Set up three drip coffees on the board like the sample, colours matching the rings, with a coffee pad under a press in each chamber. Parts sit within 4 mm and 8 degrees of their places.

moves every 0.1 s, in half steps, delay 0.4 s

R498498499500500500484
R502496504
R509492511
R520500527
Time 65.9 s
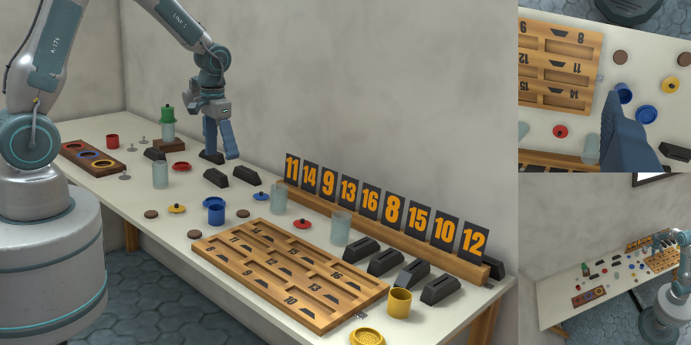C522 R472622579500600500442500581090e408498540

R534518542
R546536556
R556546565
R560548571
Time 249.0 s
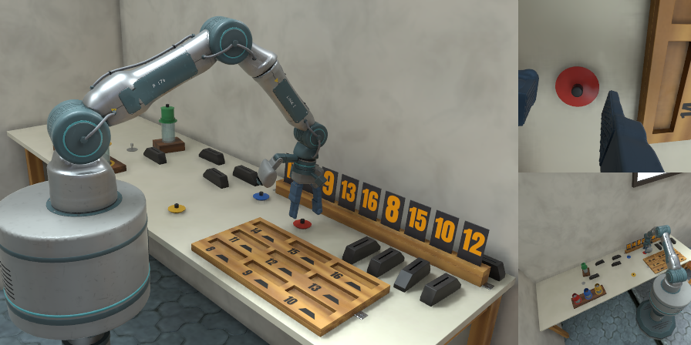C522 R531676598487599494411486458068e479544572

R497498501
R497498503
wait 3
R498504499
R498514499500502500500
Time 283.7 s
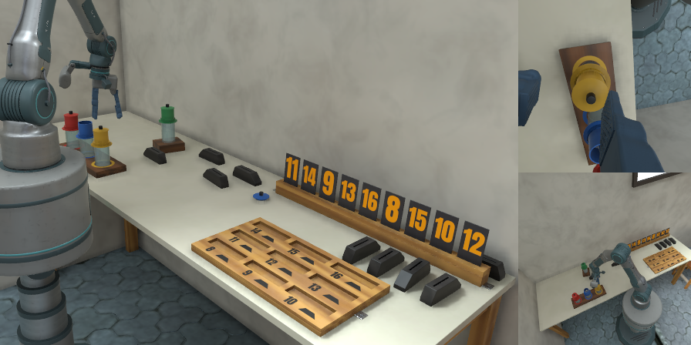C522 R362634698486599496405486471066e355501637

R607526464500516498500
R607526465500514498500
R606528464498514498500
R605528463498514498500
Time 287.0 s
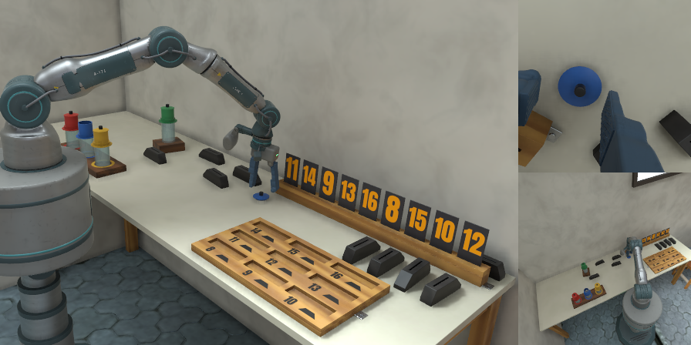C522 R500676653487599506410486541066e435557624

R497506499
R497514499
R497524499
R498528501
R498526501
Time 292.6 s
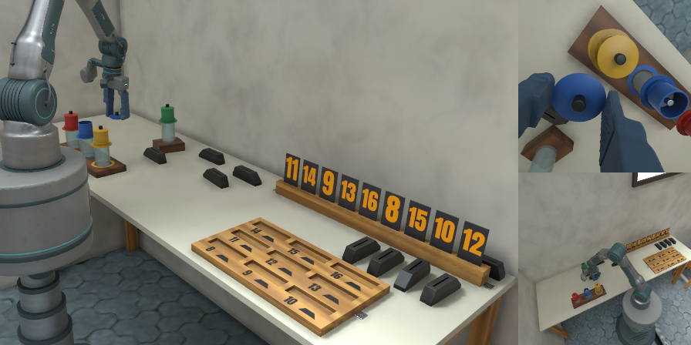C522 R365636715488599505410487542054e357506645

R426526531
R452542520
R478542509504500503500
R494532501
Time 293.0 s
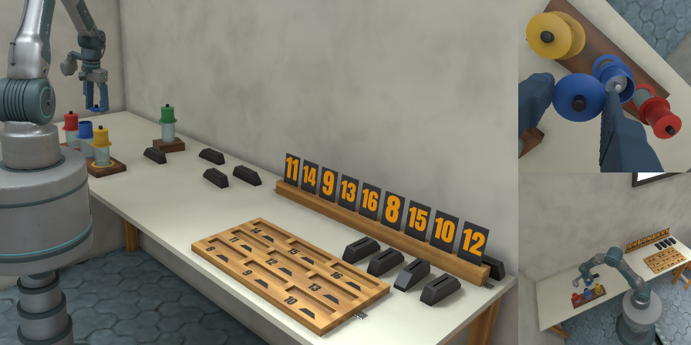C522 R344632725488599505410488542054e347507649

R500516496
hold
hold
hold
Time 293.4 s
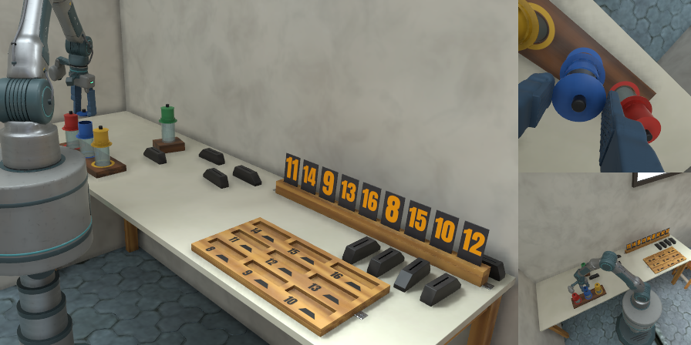C522 R333640730488599505410487542054e342512656

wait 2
R503496496
hold
R502498495
R500498496
hold
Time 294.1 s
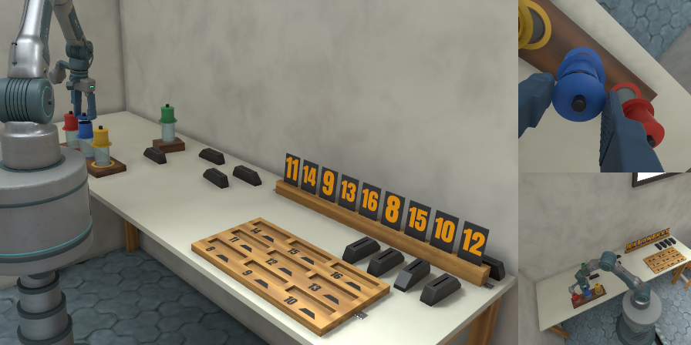C522 R333642730487599506410486542054e342513657

hold
R496504497
R495510498
R497514499
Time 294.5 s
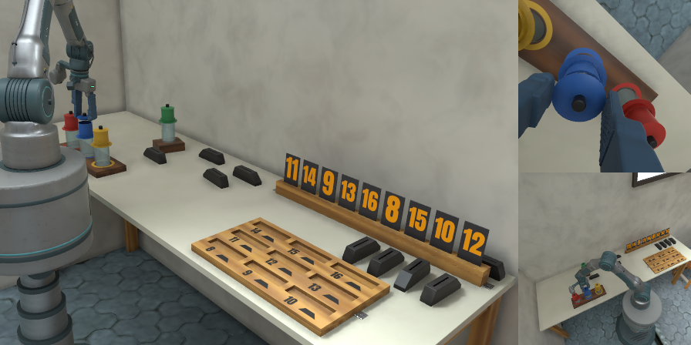C522 R333642730487599506410486542054e343513657

R499514498
R499510498
R499506498
hold
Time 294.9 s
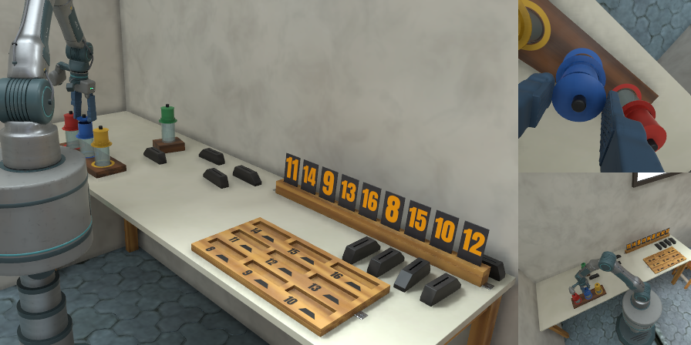C522 R332644730487599506410486542054e342514657

R499498498
hold
hold
R499498498500500500512
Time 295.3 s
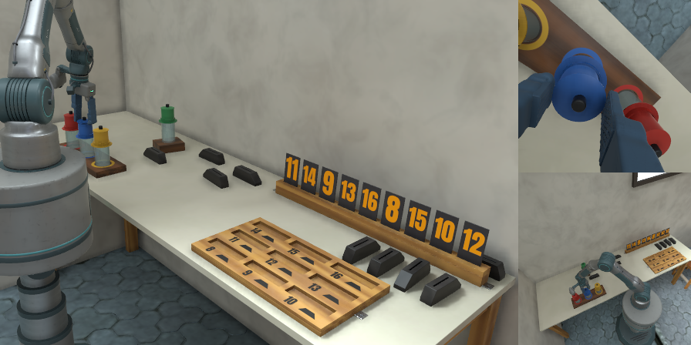C522 R332647730487599506410486542054e342515659

hold
hold
hold
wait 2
R500486496500500500524
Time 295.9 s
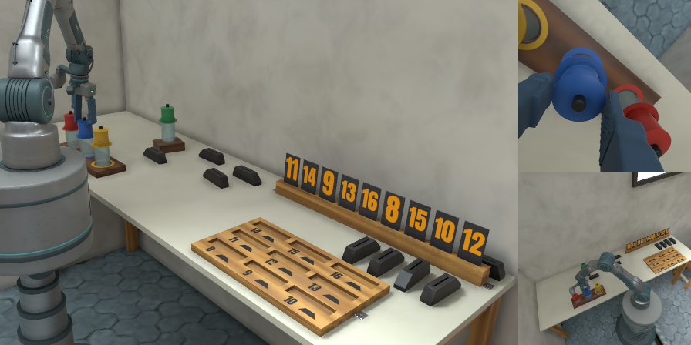C522 R332647731487599506410486542058e342515659

R500472496
R498454496
R495442496
R485434483
R473432473
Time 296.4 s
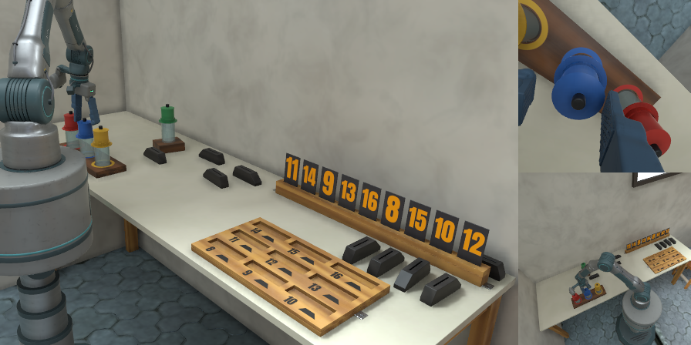C522 R332646730487599506410486542080e342515659

R465444466
R465462466
R473476473
R481484480
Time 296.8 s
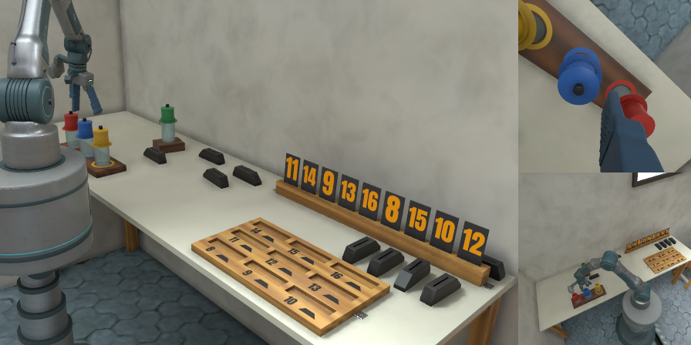C522 R331635729487599506410486542090e342510652

R491490487
hold
hold
hold
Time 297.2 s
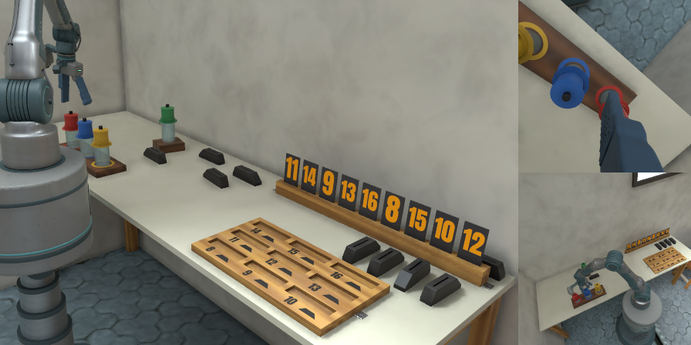C522 R324626723488599506410486542090e339504644

hold
hold
hold
hold
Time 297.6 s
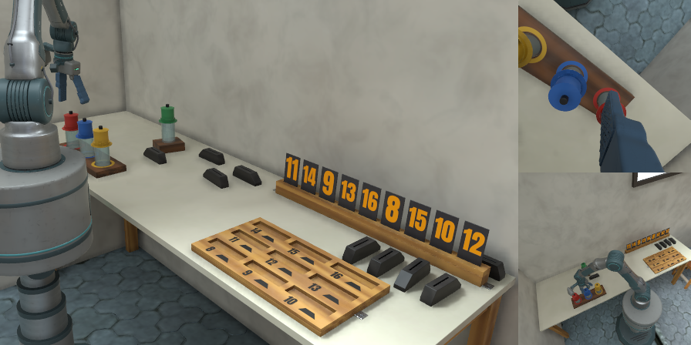C522 R323625722487599506410486542090e339504643

hold
hold
hold
hold
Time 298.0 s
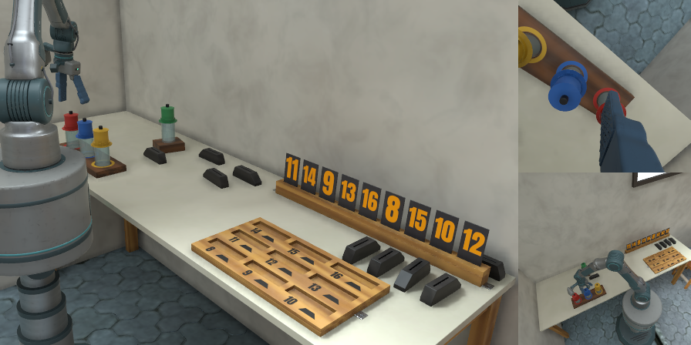C522 R323625722487599506410486542090e339504643

hold
hold
hold
hold
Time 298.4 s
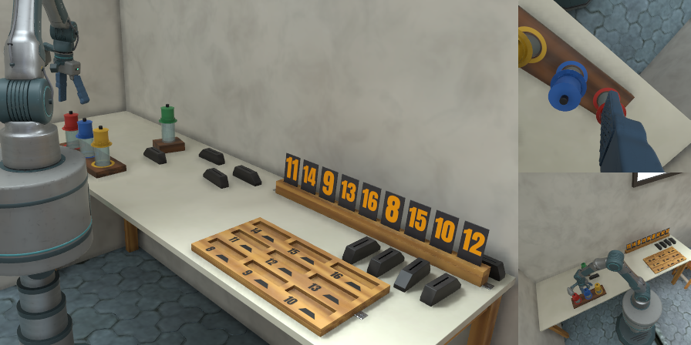C522 R323625722487599506410486542090e339504643

done
